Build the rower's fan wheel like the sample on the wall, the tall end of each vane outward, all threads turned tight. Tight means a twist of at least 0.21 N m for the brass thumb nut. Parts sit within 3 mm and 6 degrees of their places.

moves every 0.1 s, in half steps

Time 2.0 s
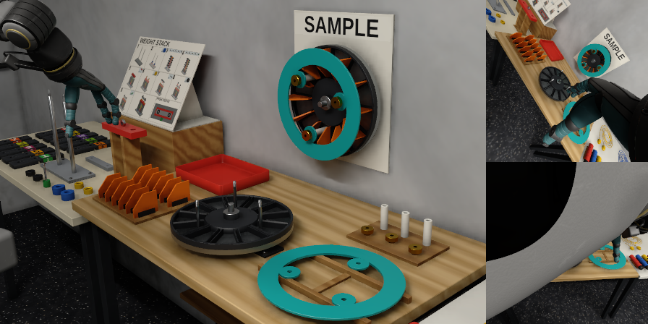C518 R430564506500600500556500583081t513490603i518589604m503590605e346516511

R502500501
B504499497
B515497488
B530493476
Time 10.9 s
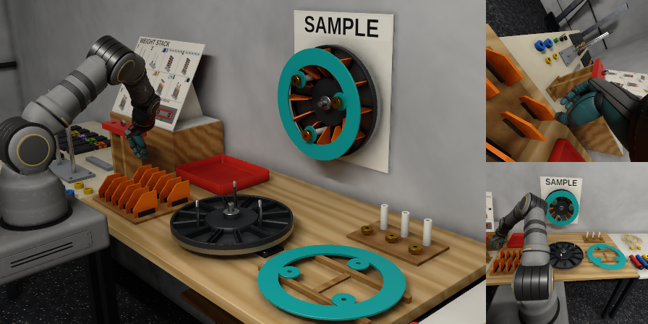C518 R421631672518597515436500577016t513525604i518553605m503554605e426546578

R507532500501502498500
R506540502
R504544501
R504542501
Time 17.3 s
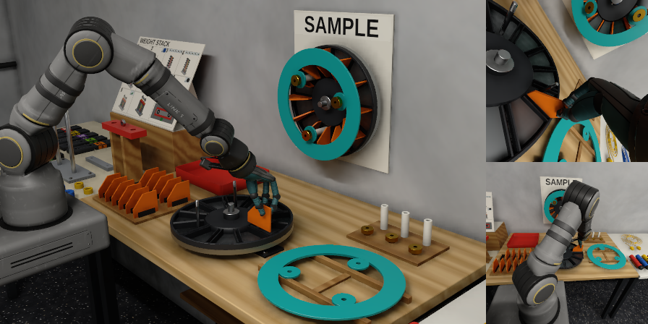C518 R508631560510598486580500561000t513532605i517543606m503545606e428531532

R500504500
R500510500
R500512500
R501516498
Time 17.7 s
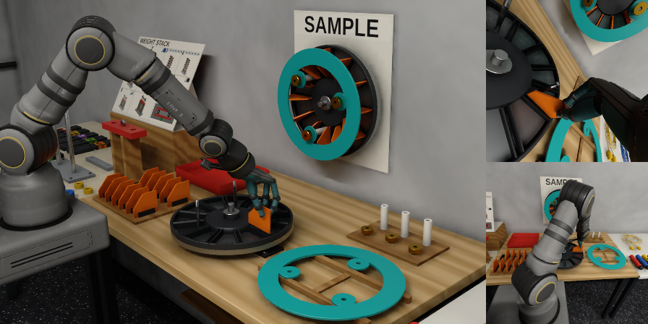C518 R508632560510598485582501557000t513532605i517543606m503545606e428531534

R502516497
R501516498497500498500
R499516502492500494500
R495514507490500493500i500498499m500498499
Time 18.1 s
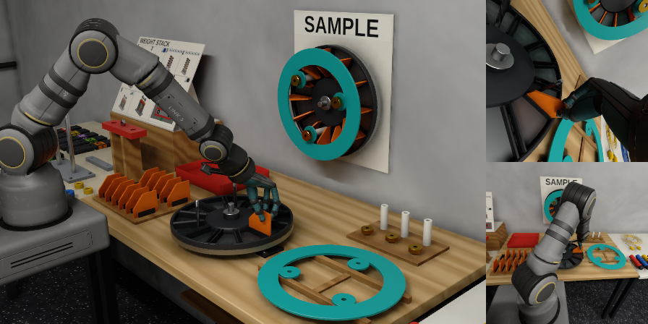C518 R508635559511598483582501557000t513532605i517543606m503545606e430533534

R495512507493500493500
R497506505496500495500
hold
R500500500498500499500
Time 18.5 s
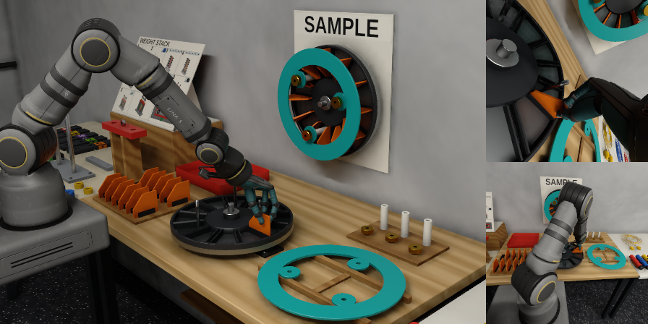C518 R507636560514597480582500557000t513532605i517543606m503545606e430533536

R502500501
hold
hold
hold
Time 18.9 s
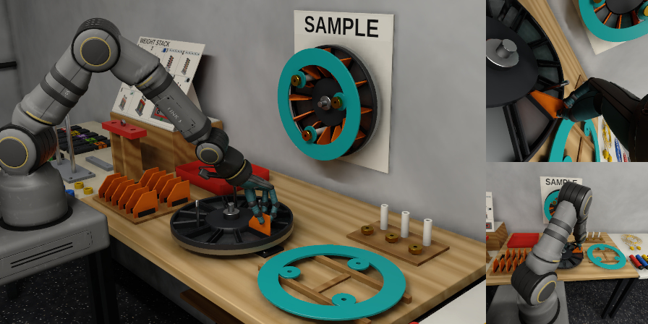C518 R507636560514597480582500557000t513532605i517543606m503545606e430533537

hold
hold
R500502500
hold
R499504502
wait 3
R500502500t501505499i500499500m500499500
Rt501500500i500501500m500499500
Rt500499500m500501500
Rt500498500i500502501m500502500
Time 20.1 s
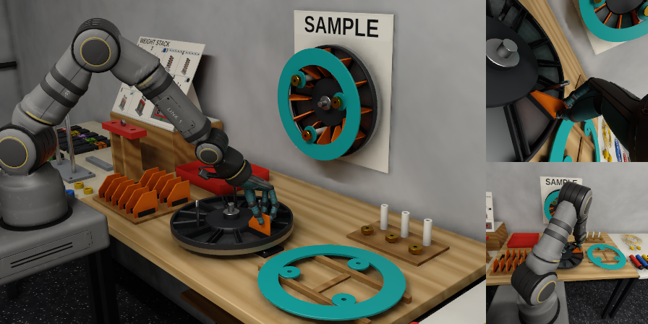C518 R507636560514597480582500557002t512530606i517543606m503545606e430533537

R502500501t500498500i500503501m500503500
Rt500498500i500504501m500504500
Rt500494499i500512500m500508499
Rt501496499i500509499m500506499
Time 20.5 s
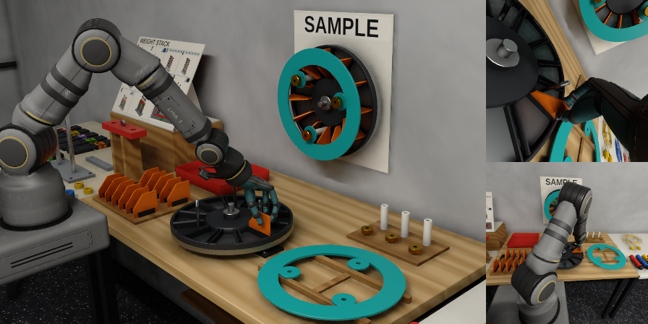C518 R507637560514597480582500557010t512527605i517548607m503550606e430533537

hold
Ri500502499
hold
hold
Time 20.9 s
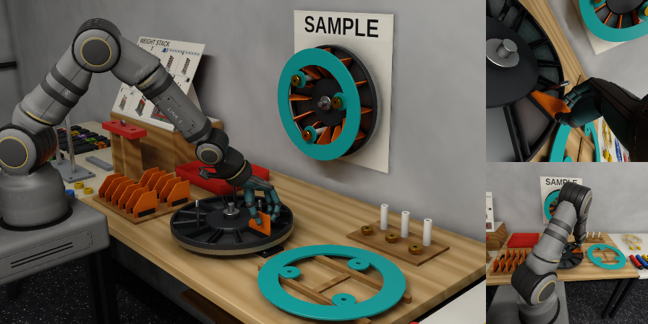C518 R507636560514597480582500557017t513524605i517554606m503554605e430533537

R500490500t500501500
R500472500i500499500
R497444505500496500500
R491414513500488500500
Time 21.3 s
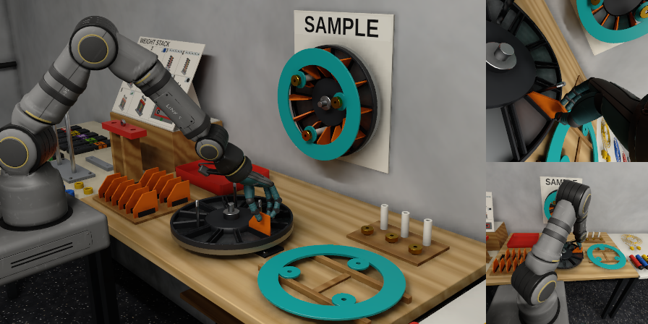C518 R507633560514597480582500557016t513525605i517554606m503554605e428531538

R473410535500478500500
R449430562500466500500
R427462591499458502500
R417486605499454502500
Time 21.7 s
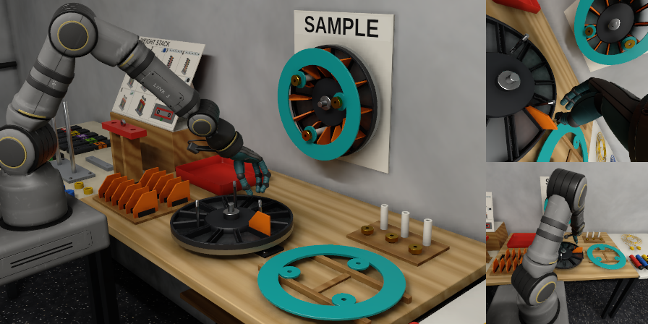C518 R501621569517597482572500569016t513525605i517553605m503554605e419525537

R415496612500452500500
R415500612502452501500
R415500612502452501500
R415500612502452501500
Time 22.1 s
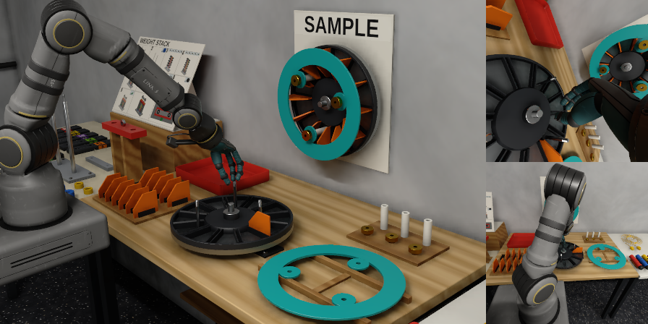C518 R489620585521597486554500584016t513525605i517553605m503554605e416523537

R415500612502452501500
R414500610502452501500
R414500610500452500500
R415500612500452500500
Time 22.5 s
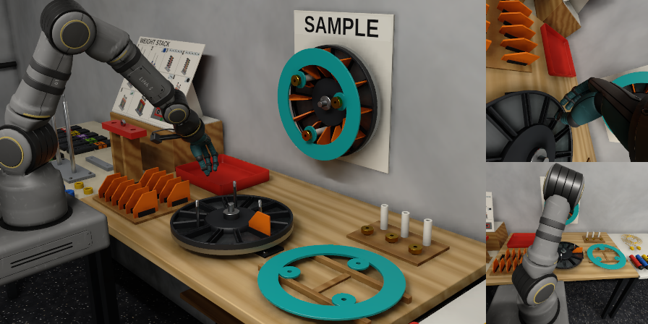C518 R473620605524597493526500597016t513525605i517553605m503554605e417523539

R415500612500452500500
R415500612502452501500
R414500610501452503500e516514547
R415500612502452501500
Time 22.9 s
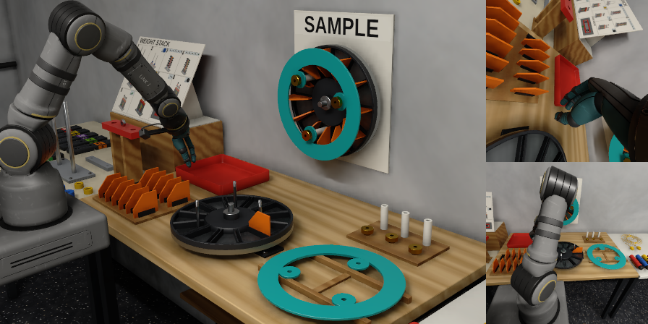C518 R459620624525597500499500600016t513525605i517553605m503554605e420525545

R415500612500452500500
R416500610500452500500
R416500610500452500500
R416500610502452501500
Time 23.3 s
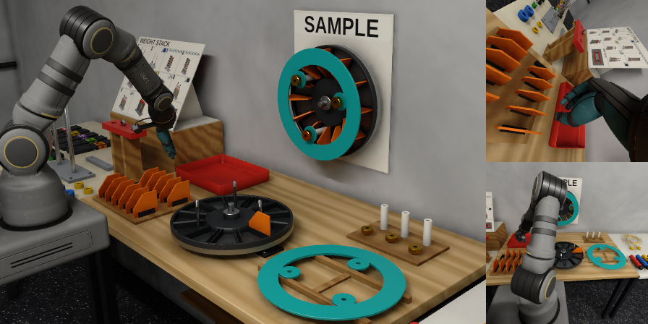C518 R445621642524597506472501596016t513525605i517553605m503554605e422529555

R419510607502454501500
R422526602502454501500
R433544585500458500500
R452560562500462500500
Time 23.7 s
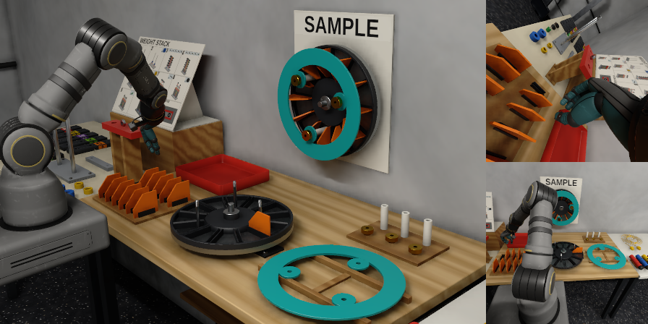C518 R432624660521597512448500585016t513525605i517553605m503554605e426537567

R473562535502472501500
R489552516502482501500
R497534505
hold
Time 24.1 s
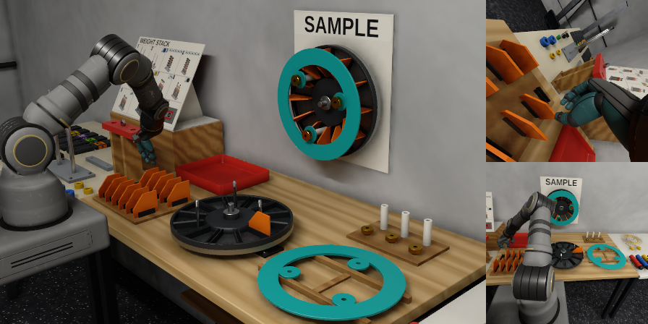C518 R428633664519597515437500578016t513525605i517553605m503554605e430545573

R501506498500498500500
hold
hold
R501498498
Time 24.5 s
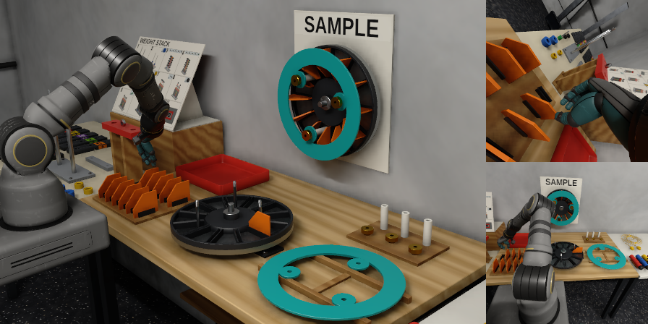C518 R428634664519597515437500577016t513525605i517553605m503554605e431546573

hold
hold
R501496498
hold
hold
R501498498
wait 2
R502510497
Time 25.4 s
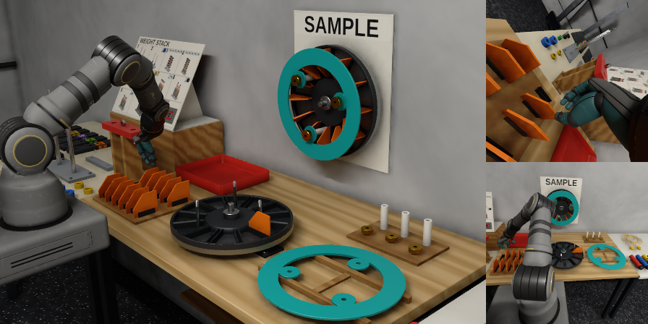C518 R428633664519597515437500577016t513525605i517553605m503554605e430546573

R502520497
R502534497
R503540499
R501536498
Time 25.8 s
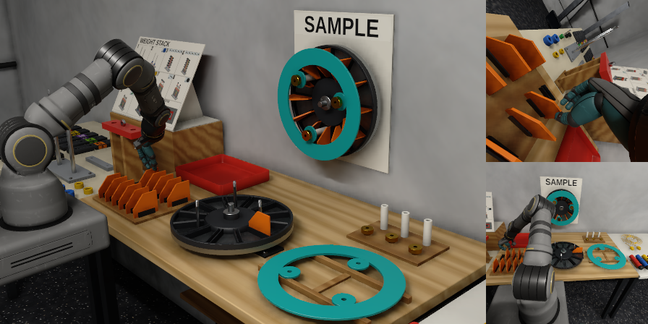C518 R428638664519597515437500577016t513525605i517553605m503554605e432548573

R501528498501502498500
hold
hold
hold
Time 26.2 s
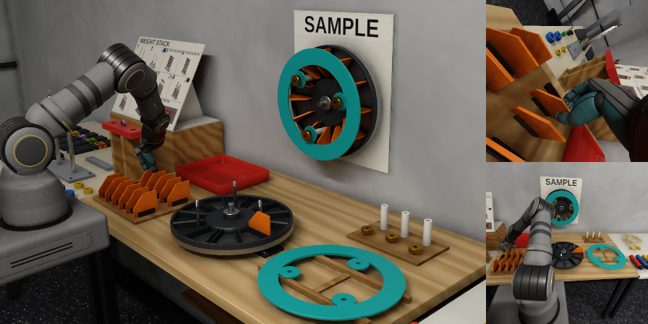C518 R428642664519597515437500578016t513525605i517553605m503554605e432550574

hold
Rt500505500i500494500m501496500
hold
Rt500505500i500494500m500496501
Rt500505500i500494500m500496501
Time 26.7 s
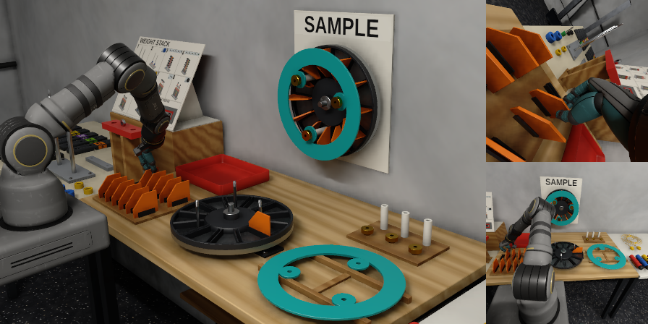C518 R428641664519597515437500578007t513530605i517548606m504550605e432550574

Rt500505500i500494500m500495500
Rt500505500m500494500
R500490500t500500499i500498499m500494500
R500472500t500505498i500494498m500499499
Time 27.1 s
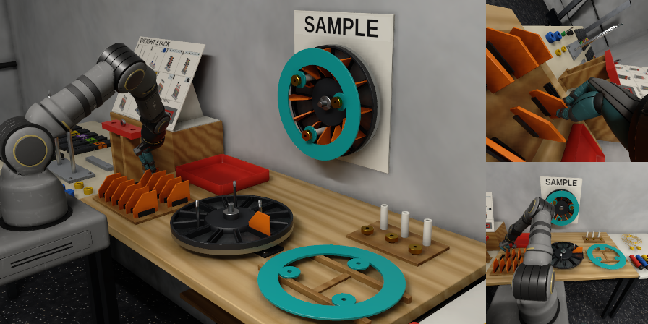C518 R428641664519597515437500578001t513531605i518545606m503545606e432550574

R502442501t500508497i500494498
R503406499500506500500t500509497
R506384492499516502500m500499499
R511378481499530502500t501507498
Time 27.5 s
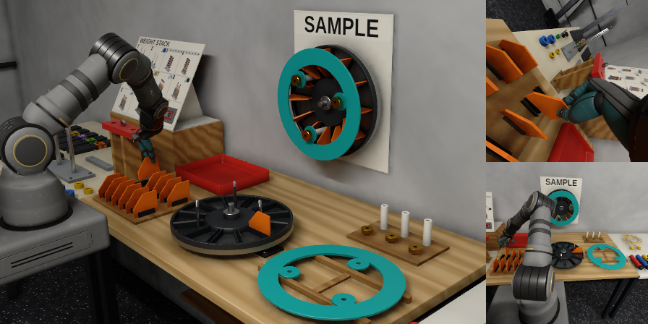C518 R428629664520597515439500580000t512532604i518544606m503547605e429542571

R521390463499540502500
R533406445499546502500
R544428426501548503500
R553448413501550503500
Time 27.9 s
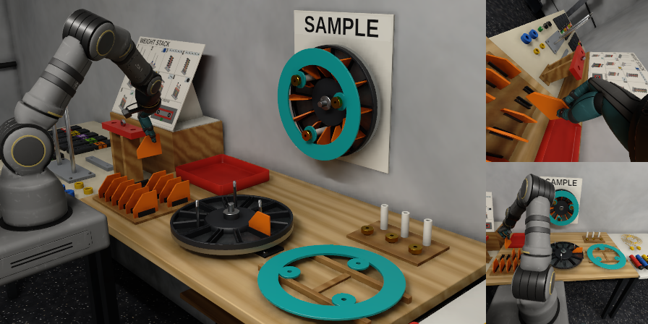C518 R433613656522597509460500592001t513532605i518544606m503547605e419529562

R556466405499550502500
R558480402499550502500
R560490400499548502500
R561496399499548502500
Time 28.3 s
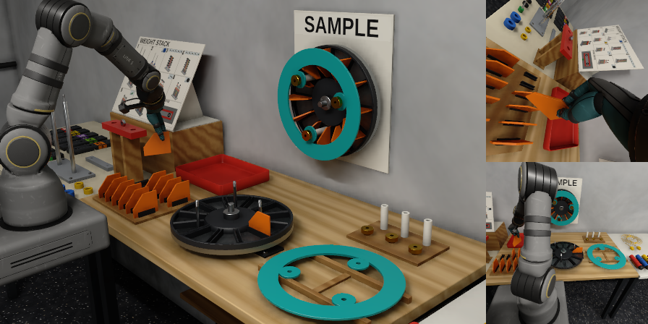C518 R442608641522597503487500599001t513532605i518544606m503547605e410522552

R561498399499548502500
R562498397499550502500
R562498397499550502500
R562500397499550502500
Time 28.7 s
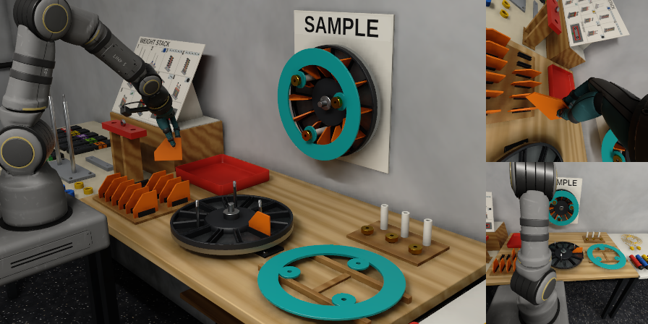C518 R451608626522598498511500599001t513532605i518544606m503547605e402518547

R561500399499550502500
R561500399499550502500
R561498399500548500500
R562498397502548501500t502507498i499494498m500497499
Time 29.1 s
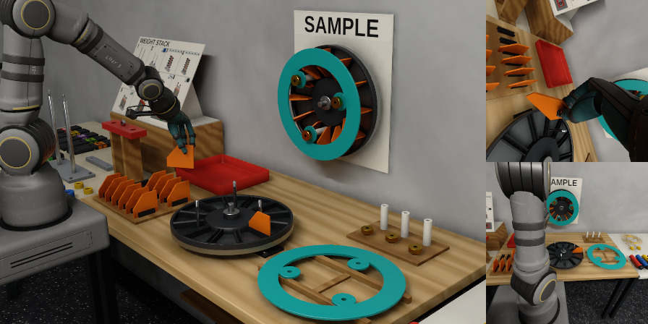C518 R462608607519598491542500591001t513532605i518544606m503547605e395517545

R562500397502548501500
R562500397501550503500
R562500397499550502500
R561500399499550502500
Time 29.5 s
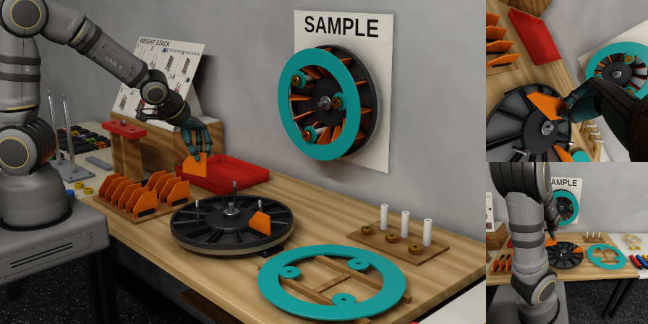C518 R471608590515598488565500576000t513532605i518544606m503546605e394516544

R561498399500548500500
R561500399502548501500
R562498397502550501500
R562500397502550501500
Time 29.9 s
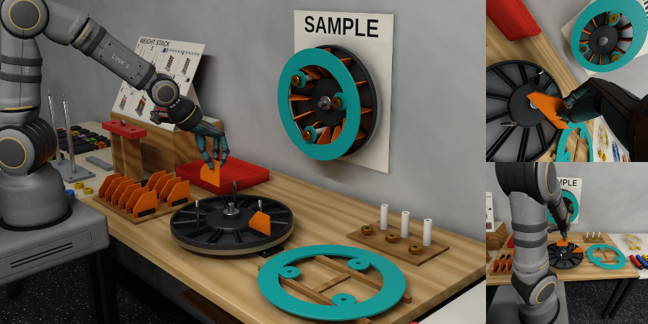C518 R481608574510598485583500555000t513532605i518544606m503546605e396517542

R561506399500550500500
R560518400500550500500
R549544415500546500500
R539574437500542500500
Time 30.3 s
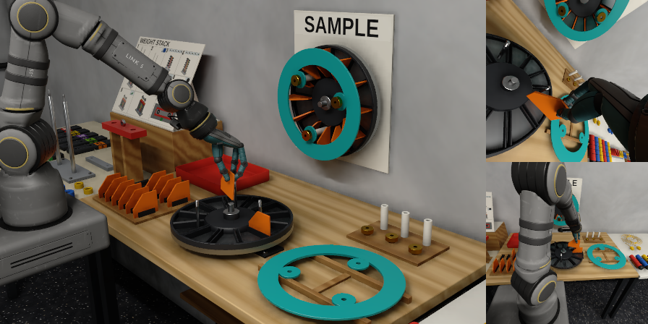C518 R491611558505598483595500530000t513532605i518544606m503546605e402518541

R522586464500532500500
R513578485
R503560495e535520558
R498548499e529516528
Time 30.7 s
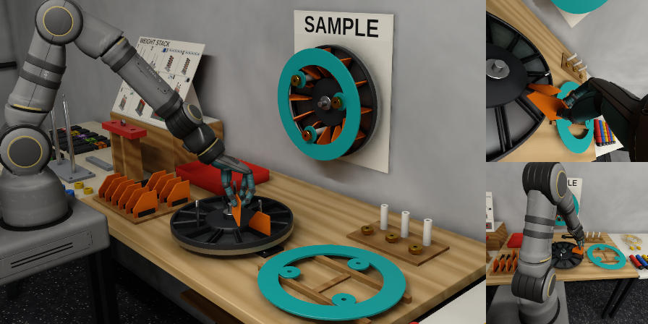C518 R493624553503598483599500517000t513532605i518544606m503546605e412522548

R498540499
R502534501
R503522502
hold
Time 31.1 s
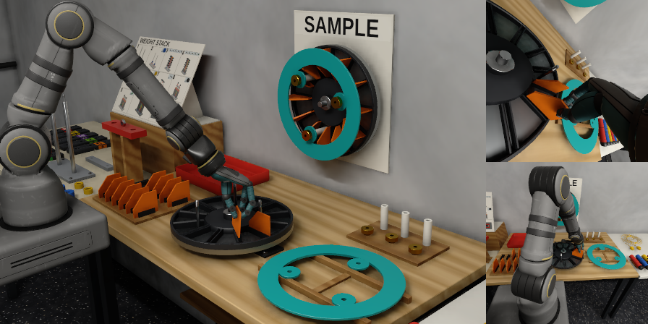C518 R493630553502598483599501516000t513532605i518544606m503546605e416524547

hold
R500500500
hold
hold
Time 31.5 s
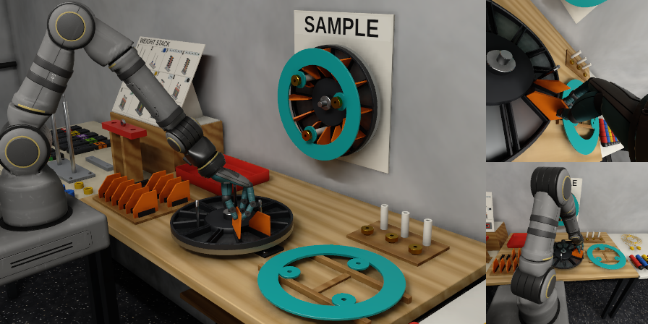C518 R493630553503598483599500516000t513532605i518544606m503546605e417524547

hold
hold
hold
R502502501
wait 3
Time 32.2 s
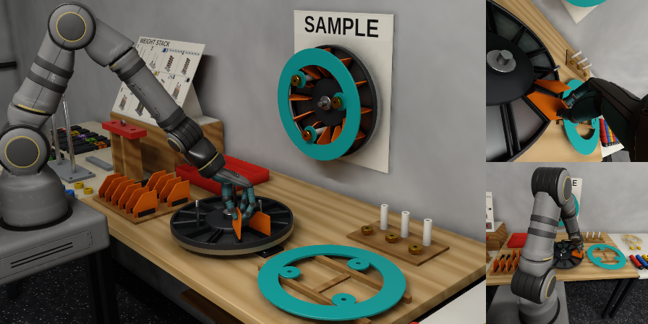C518 R493631553503598483599500516000t513532605i518544606m503546605e417524547

R502498501504506498500
R504498501509510497500
R504500501
R504504501506506499500
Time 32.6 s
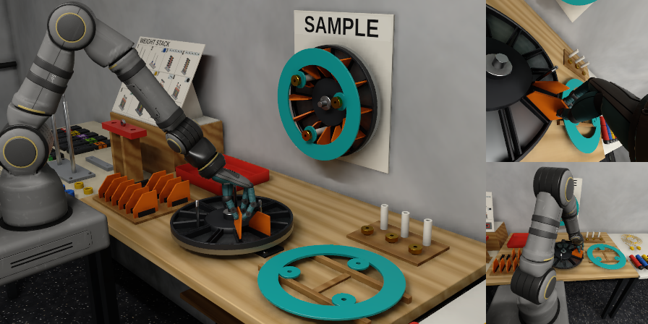C518 R494631553503599487599498512000t513532605i518544606m503546605e417524545

R502510501
R502512501
R501514498
R501516496
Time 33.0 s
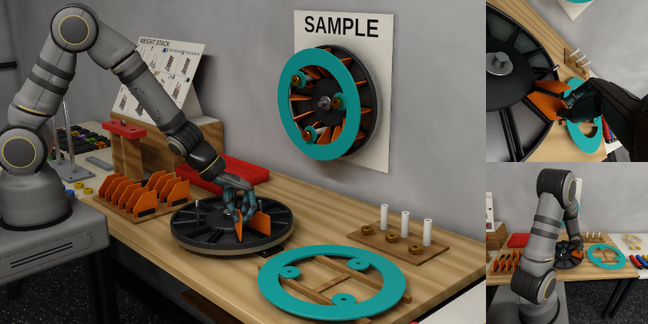C518 R494633553503599487599499511000t513532605i518544606m503546605e419525545

R499516497496500499500
R496516502491500499500
R495514507490500498500
R494514508490500498500
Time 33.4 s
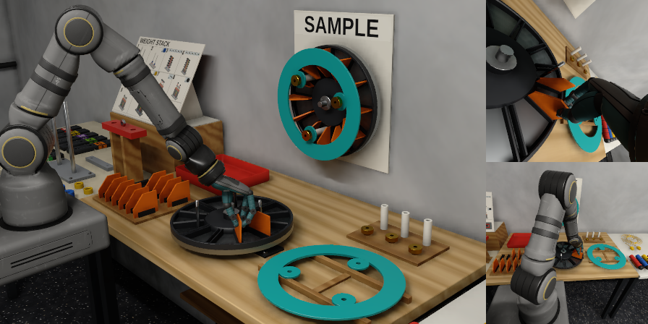C518 R493635553504598483599498511000t513532605i518544606m503546605e421526545

hold
R498504503496500499500
hold
hold
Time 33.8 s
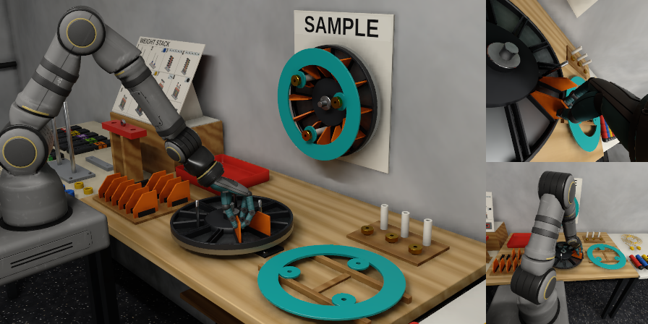C518 R493636554504598480599498511000t513532605i518544606m503546605e421526546

hold
Rt501506499i500496499m500499500
Rt500502500i500499500
Rt500499500i500501500m500501500
Rm500501500
Rt500498499i500503500m500502499
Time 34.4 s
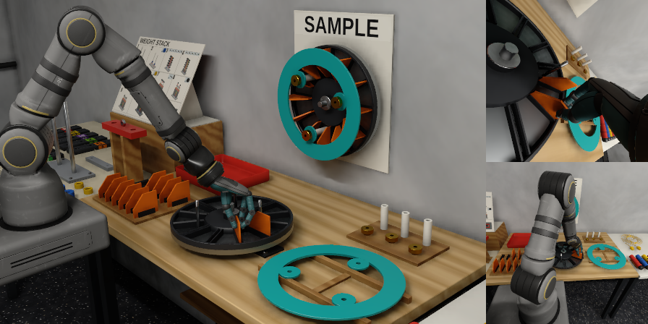C518 R493636554504598480599498511003t513530605i518544606m503546605e421526546

Rt500498499i500507501m500503499
Rt500495500i500511501m500506500
Rt500494500i500515500m500506501
Rt500497500i500511500
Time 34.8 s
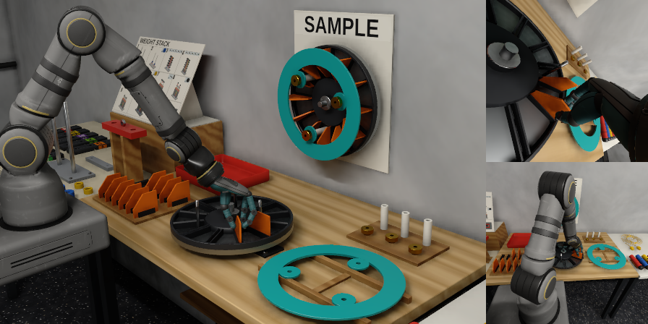C518 R493636554504598480599498511013t513526605i518551608m503552605e421526546

Ri500506499m500502500
Ri500499499
Ri500497499
R501496498
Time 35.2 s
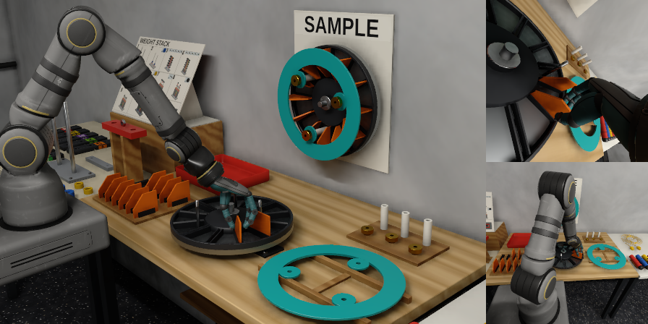C518 R493636554504598480599498511017t513525605i518555606m503553605e421526546

R501480498
R500460500
R494432508502506501500
R487412515504512501500
